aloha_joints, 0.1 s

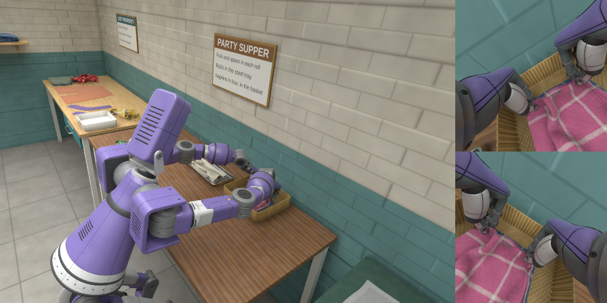R joints 114 12 -85 43 69 -50 33, 750 -61 42, -2 12 -99, 100 9 -1, 0, tips 15 35 124, 18 50 125, 4 49 124, -13 48 122. L joints 119 9 -100 40 80 -46 38, 752 49 43, -2 -11 -99, -100 5 1, 0, tips 14 -35 125, 19 -49 125, 4 -48 125, -13 -48 122. Torso joints 342. Base. Camera -221 -848 937, 57 68 -46, 79 -61 7
[2.073, 0.159, -1.746, 0.706, 1.390, -0.808, 0.668, 0.00, 0.014, -0.035, 0.125, 0.019, -0.049, 0.125, 0.004, -0.048, 0.125, -0.013, -0.048, 0.122, 1.984, 0.209, -1.491, 0.743, 1.206, -0.879, 0.577, 0.00, 0.015, 0.035, 0.124, 0.018, 0.050, 0.125, 0.004, 0.049, 0.124, -0.013, 0.048, 0.122, 0.342, 0.000, 0.000, 0.000]

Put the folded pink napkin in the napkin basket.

[2.070, 0.153, -1.743, 0.693, 1.393, -0.806, 0.658, 0.17, 0.015, -0.027, 0.124, 0.021, -0.066, 0.126, 0.004, -0.061, 0.125, -0.013, -0.065, 0.122, 1.981, 0.204, -1.483, 0.728, 1.216, -0.873, 0.562, 0.16, 0.015, 0.028, 0.124, 0.020, 0.062, 0.125, 0.004, 0.064, 0.125, -0.013, 0.069, 0.124, 0.342, 0.000, 0.000, 0.000]
